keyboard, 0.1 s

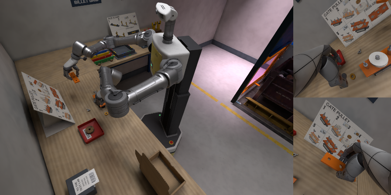R -523 745 917, 0 100 0, -80 0 -60, 32, tips 14 24 134, 25 72 135, 7 73 135, -12 46 60. L -272 820 728, 0 100 0, 80 1 61, 26, tips 15 -22 123, 17 -82 125, 7 -47 80, -11 -43 71. Base. Camera 938, 3 72 70, 100 -4 0

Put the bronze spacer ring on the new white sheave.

R> x15 L> d2 f10 s3 x1 thumb -1 11 0 index -1 -6 -1 middle 0 1 2 ring 0 0 2
